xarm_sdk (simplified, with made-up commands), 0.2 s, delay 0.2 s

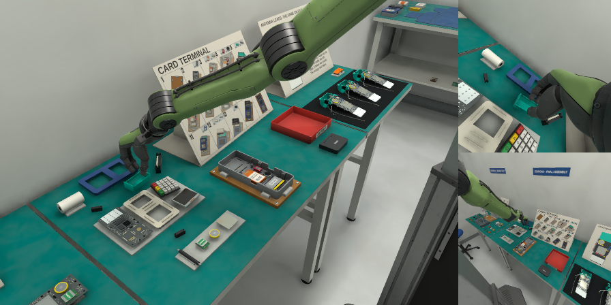R 483 -564 876, 0 0 -100, 45 -89 0, 16, tips 15 31 125, 24 62 125, 6 62 125, -10 40 66. Base. Camera 652 197 1443, -41 -71 -57, -87 50 0
arm.set_servo_cartesian([483.4, -564.2, 875.8, -179.7, 0.2, 27.0])
arm.set_gripper_position(139)
arm.move_thumb(15.1, 31.4, 124.8)
arm.move_index(23.6, 61.9, 125.2)
arm.move_middle(6.2, 62.4, 125.4)
arm.move_ring(-10.0, 40.3, 66.3)
base.move(0.0, 0.0, 0.0)

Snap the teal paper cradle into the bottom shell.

arm.set_servo_cartesian([482.2, -562.1, 874.1, -179.8, 0.2, 27.0])
arm.set_gripper_position(72)
arm.move_thumb(15.2, 35.0, 124.8)
arm.move_index(23.6, 58.7, 125.2)
arm.move_middle(6.2, 58.7, 125.4)
arm.move_ring(-10.0, 40.2, 65.3)
base.move(0.2, 0.0, 0.0)
